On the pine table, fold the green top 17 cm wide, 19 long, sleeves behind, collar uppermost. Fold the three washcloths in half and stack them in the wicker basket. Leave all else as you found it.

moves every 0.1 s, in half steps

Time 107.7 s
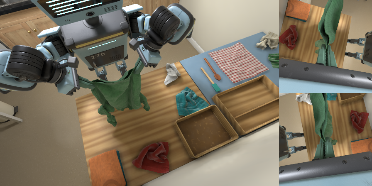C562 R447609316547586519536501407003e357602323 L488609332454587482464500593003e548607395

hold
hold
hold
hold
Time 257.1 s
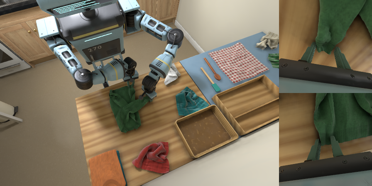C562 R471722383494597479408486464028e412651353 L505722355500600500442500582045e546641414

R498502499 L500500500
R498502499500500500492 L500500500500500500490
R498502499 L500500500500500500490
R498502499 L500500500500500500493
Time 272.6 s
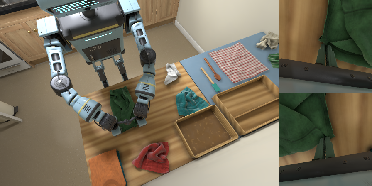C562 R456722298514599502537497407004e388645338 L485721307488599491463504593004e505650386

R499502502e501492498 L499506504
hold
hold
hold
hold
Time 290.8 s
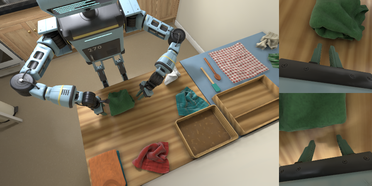C562 R426720331513599505536500407060e348633334 L484717353438574475462499593022e554653432

hold
hold
hold
hold
hold
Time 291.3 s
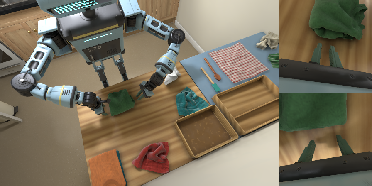C562 R426720331512599505536500407060e349633334 L483717353437574475464501593022e553654432

R507502503499500504500 L494500498498500506500
R513504505497500507500 L487500495495500513497e497510501
R517506507497500507500 L483502493496500516500
R517506505497500507500 L485500494493500517497
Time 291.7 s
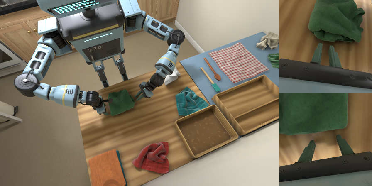C562 R428721332509600504536500407060e353633334 L481717352432569473464500593019e553656432

R517506507496500509500 L483500495493500517500
R515506506496500509500 L485502494494500515500
R509504504 L482500491496500509500
L478502491
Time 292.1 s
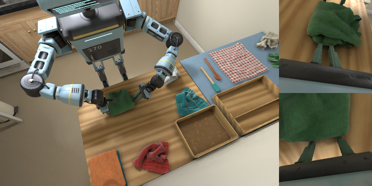C562 R431722333503600502536500407060e360633333 L478718351426561471464500593018e551661433

L474500490
R500500500 L476502490
L480500492
L483500493
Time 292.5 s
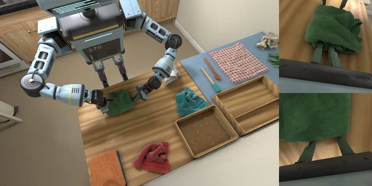C562 R431722333503600502536501407060e360633333 L473718349425560471464500593018e549662430

L483500493
L483500493
L483500493
L485500494
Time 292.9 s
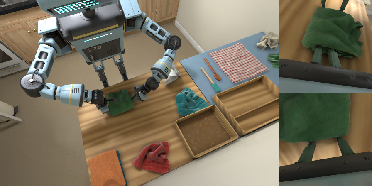C562 R431722334503600502536501407060e360633333 L470718348425560471464500593018e548663427

L491500496
hold
hold
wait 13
L509498504
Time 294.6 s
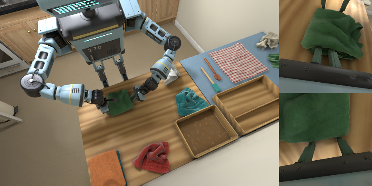C562 R431722333503600502536501407060e360633333 L468718347426560471464500593018e548663426

R498498499 L517498507e509492510
R491492496e491488501 L522498509e510490513
R481486493501500498500e478484502 L524496510
R476484490 L533492513501500496500
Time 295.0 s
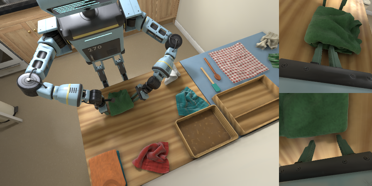C562 R428720332504600502536500407060e357632333 L473717349426560471464500593018e549661429

R475484492501500496500 L545490518504500491500
R477482493 L550488520504500489500
R478482491501500496500 L548490519504500489500
R487490495 L530494512
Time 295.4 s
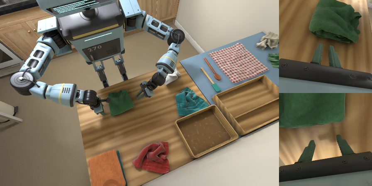C562 R424717331506600503536500407060e350630334 L483715353431567473464501593018e553656434

L509498504
R500500500
hold
R500496500500502500496 L502498501501498498503
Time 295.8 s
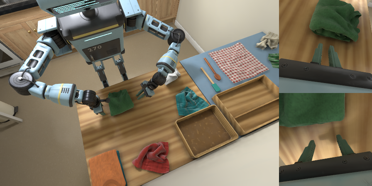C562 R423716331506600503536500407060e349630334 L484714353431567473464500593018e554656435

R497480503499514497500 L514486508506490491500
R493462506499526493494 L528474516510482487506
R493450508497532490500 L533468520513476484500e520446519
R492452510497534490496e466472510 L534470522516476483509e519448518
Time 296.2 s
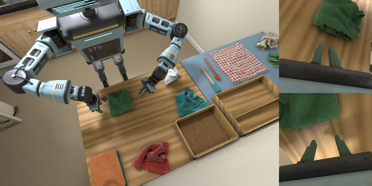C562 R422708332512599500518498402048e344627335 L489709357442575469451498587019e557648438

R493452508499534491500 L534468522514476482500e514454519
R493452508499534491496 L534470522514476482504e512460520
R493452508499534491500 L534470522514476482500
R493452508497532490496 L536468523515476484504
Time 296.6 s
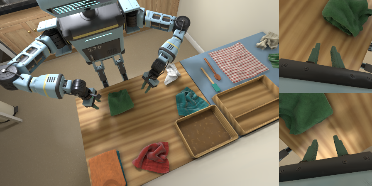C562 R420698334518598495492496400040e337621338 L497703362458585468436497577034e560639442

R493452508497532490500 L534468522515478484500
R493454508499530491500 L534468522514478482503
R494472504500520494500 L534468522514476482500
R497490501 L535468525514476482503
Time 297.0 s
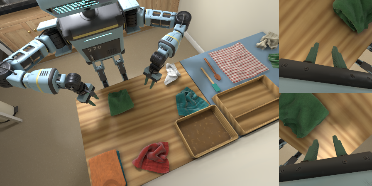C562 R419690335522597490475496403039e332618340 L504696367475592471423499564040e561634445

R501500498 L535468525516476483500
L532470521513478484500
L518480514508488490500
L507492505503496497500
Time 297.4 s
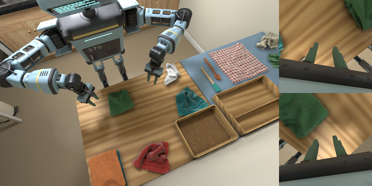C562 R419690335522597490475496403039e332618340 L510691370487596476416502554040e561630447

hold
hold
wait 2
B500501500
B500503500
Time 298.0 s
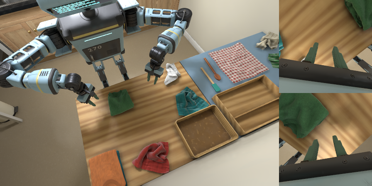C562 R419690335522597491475496403039e332618340 L510691370487596476416502554040e561630447

B500506500
B500510500
B500514500
B500518500
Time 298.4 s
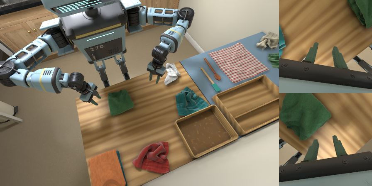C562 R424690336522597491475496403039e335618342 L514691372487596476416502554040e565630448

B500521500
B501523499
B501526499
B500529500
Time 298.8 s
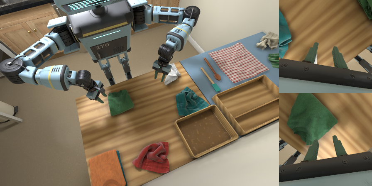C562 R433690340522597491475496403039e344618345 L524691375487596476416502554040e574630451

B500531500
B500533500
B500535499
B500536499
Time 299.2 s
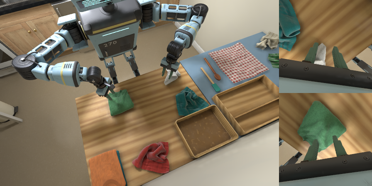C562 R447690345522597490475496403039e357618350 L537691381487596476416502554040e587630456

B500537500
B500538500
B500540500
B501540499
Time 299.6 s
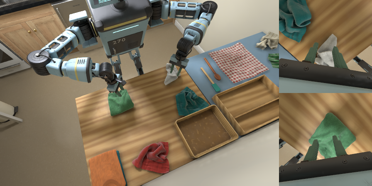C562 R460690351522597490475496403039e373618357 L551691386487596476416502554040e602630462

B501540499
B500539499
B500538500
L499500502 B500537500
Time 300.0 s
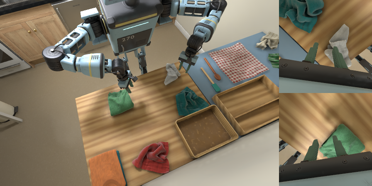C562 R478690358522597490474496403039e388618363 L568691393487596476416502554040e618630468

B500536500
B500535499
B500533499
B500531500
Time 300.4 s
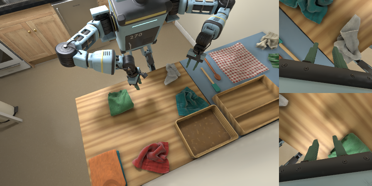C562 R491690363522597490474496403039e402618368 L582691398487596476416502554040e632630473

B500528500
B500525500
B500522500
B501520500
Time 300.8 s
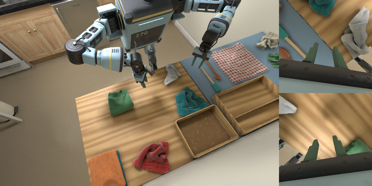C562 R501690367522597490474496403039e412618372 L592691402487596476416502554040e643630477

B501517499
B500513499
B500509500
B500506500
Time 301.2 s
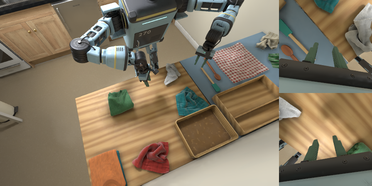C562 R506690368522597490474496403039e418618374 L597691403487596476416502554040e648630479

hold
hold
hold
R523510479500512496500
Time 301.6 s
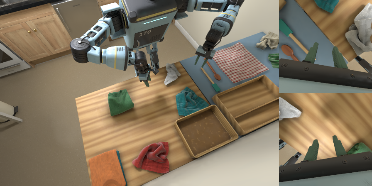C562 R506690368522597490474496404039e418618375 L597691403487596476416502554040e649630479

R547518456500526494503
R560522446500532494500
R558522445498532493500
R557522447499530491500e555512485
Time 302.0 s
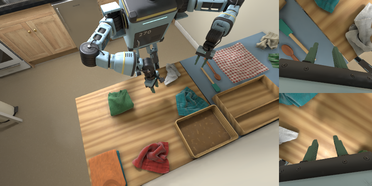C562 R519695357525596485452499412042e429622371 L597691403487596476416502554040e649630479

R554520448499530491500
R555520446497532492500
R555522446498532493500
R558520445499532491500
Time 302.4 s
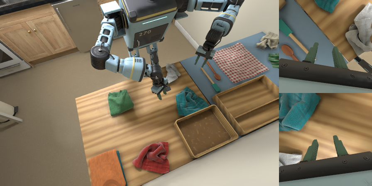C562 R529699347526594479435501424042e441625368 L597691403487596476416502554040e649630479

R557522447499532491503e564520495
R555522446497530490500e561518498
R555520446497530492500
R555520446498532493500
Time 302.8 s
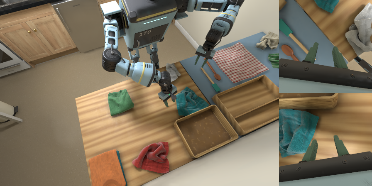C562 R543704334525592472418505444045e455630368 L597691403487596476416502554040e649630479

R555520446499532491500
R555520446499530491500
R551520451498528493500
R533512470498518495500
